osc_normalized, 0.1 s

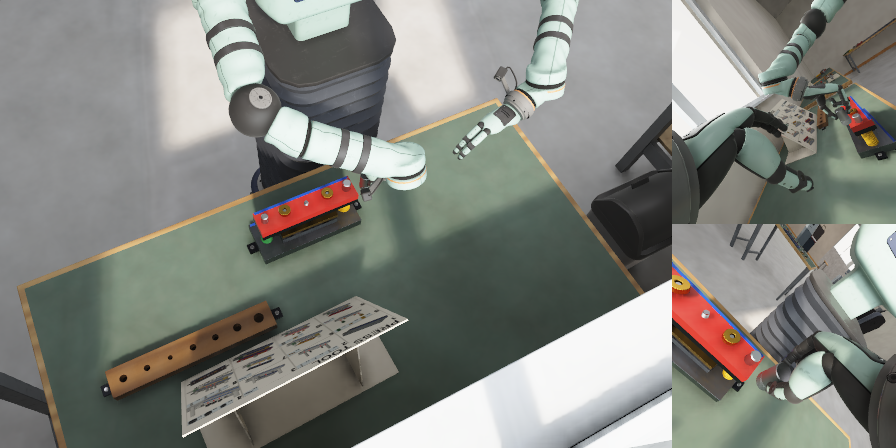R 393 -72 174, 0 1 -100, -100 -2 0, 11, tips 12 21 104, 13 53 105, 6 38 53. L 456 126 253, 0 -53 -85, -37 79 -49, 69, tips 13 2 105, 20 -80 105, 5 -81 105. Base. Camera 923 -454 1229, -38 23 -89, 44 90 4

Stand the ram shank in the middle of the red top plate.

[-0.016, -0.101, 0.035, 0.002, -0.003, 0.257, 1.00, 0.000, 0.000, 0.000, 0.000, 0.000, 0.000, 0.000, 0.000, 0.000, 0.000, 0.000, 0.000, 0.000, 0.000, 0.000, -0.72, 0.000, 0.000, 0.000, 0.000, 0.000, 0.000, 0.000, 0.000, 0.000, 0.000, 0.000, 0.000]
